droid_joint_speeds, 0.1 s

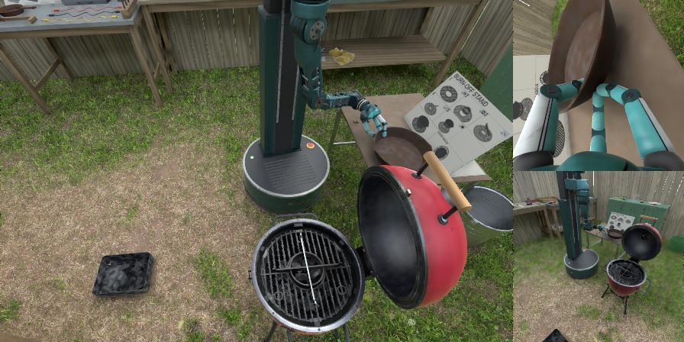R joints -103 8 69 -96 -89 -78, 230 383 565, 80 21 -56, -54 -16 -83, 7, tips 0 -24 153, 5 3 151, -5 3 150. Torso joints 426. Base. Camera 1017 -424 1465, -62 15 -77, 25 97 -2

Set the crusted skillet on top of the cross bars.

[-0.02, -0.12, 0.60, 0.00, 0.06, -0.48, 0.88, 0.000, 0.000, 0.000, 0.000, 0.000, 0.000, 0.000, 0.000, 0.000, 0.000, 0.000, 0.000, 0.00]
